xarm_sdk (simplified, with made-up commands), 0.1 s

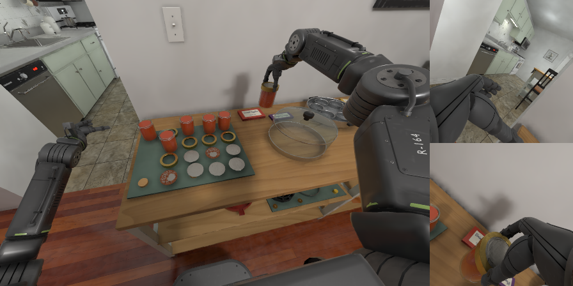R 708 -376 1010, 0 -1 -100, 100 3 0, 69, tips 13 -2 105, 19 80 107, 5 79 106, -9 36 47, -18 35 43. L 678 361 921, 82 -50 -30, -52 -85 0, 81, tips 12 11 103, 18 -89 104, 3 -90 106, -11 -90 102, -24 -88 86. Base. Head -11 45. Camera 135 -16 1281, 69 -13 -71, -19 -98 0
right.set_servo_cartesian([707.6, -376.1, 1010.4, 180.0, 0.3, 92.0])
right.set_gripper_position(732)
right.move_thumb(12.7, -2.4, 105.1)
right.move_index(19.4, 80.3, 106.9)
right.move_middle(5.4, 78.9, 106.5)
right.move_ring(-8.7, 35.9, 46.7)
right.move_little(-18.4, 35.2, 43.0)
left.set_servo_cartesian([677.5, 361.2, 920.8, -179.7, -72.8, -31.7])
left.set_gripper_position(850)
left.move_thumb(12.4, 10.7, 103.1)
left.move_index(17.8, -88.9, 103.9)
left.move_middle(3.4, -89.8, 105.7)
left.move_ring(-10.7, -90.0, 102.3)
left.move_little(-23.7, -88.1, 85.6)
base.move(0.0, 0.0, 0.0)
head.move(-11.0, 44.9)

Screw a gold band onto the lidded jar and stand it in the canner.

right.set_servo_cartesian([707.2, -374.7, 1012.7, 180.0, 0.4, 92.0])
right.set_gripper_position(578)
right.move_thumb(14.1, 31.7, 104.0)
right.move_index(18.3, 68.4, 108.8)
right.move_middle(5.3, 59.9, 103.5)
right.move_ring(-8.9, 35.2, 47.1)
right.move_little(-18.0, 35.2, 43.1)
left.set_servo_cartesian([677.1, 362.4, 920.8, -179.9, -72.9, -31.6])
left.move_thumb(12.4, 11.0, 103.6)
left.move_index(17.8, -89.2, 103.7)
left.move_middle(3.5, -90.0, 105.7)
left.move_little(-23.6, -88.2, 85.7)
base.move(0.1, -2.8, 0.0)
